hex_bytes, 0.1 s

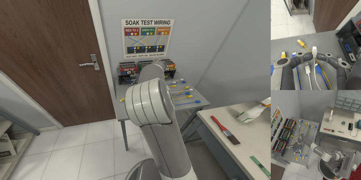R -27 483 547, -63 77 13, 10 -9 99, 9, tips 0 -21 158, 30 126 155, 0 12 160, -30 124 158. Base. Head 17 41. Camera 559, 1 67 74, 100 -1 0

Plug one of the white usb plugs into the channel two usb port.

7BF8377857967F089EFFF800800800800800800800800800800800800800800800800800
